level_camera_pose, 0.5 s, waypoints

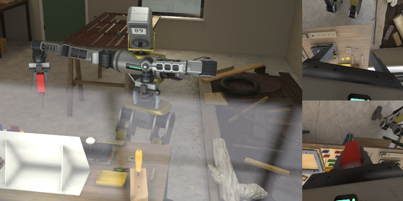R -592 757 1983, 0 100 0, 99 0 16, 42. L 0 764 1740, 0 100 0, 91 0 -42, 110. Base. Camera 1027, 1 39 92, 100 -3 0
R352689746500600500599500516042 L500691685500600500591500458110 B500500500

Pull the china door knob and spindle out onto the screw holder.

R352689746500600500599500516032 B500500427
